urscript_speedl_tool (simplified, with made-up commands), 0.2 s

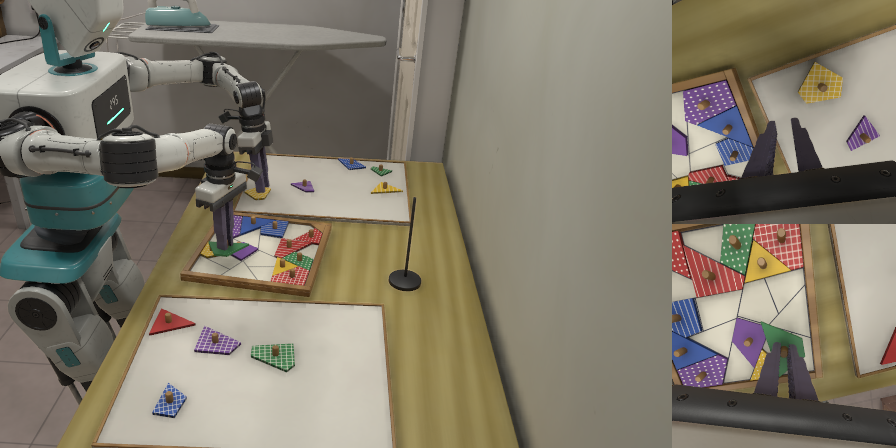R -231 754 1182, 0 100 0, -44 0 -90, 12. L -175 753 1481, 12 99 -3, 24 0 97, 24. Base. Camera 832, 2 51 86, 100 -4 0

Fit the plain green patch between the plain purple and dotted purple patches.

right: speedl(in_tool([-0.183, -0.201, 0.020, 0.00, 0.00, 1.35]), a=5)
right: rq_move(255)
left: speedl(in_tool([0.098, 0.183, 0.010, -0.01, -0.01, -0.15]), a=5)
left: rq_move(208)
set_base([0.000, 0.000, 0.00])
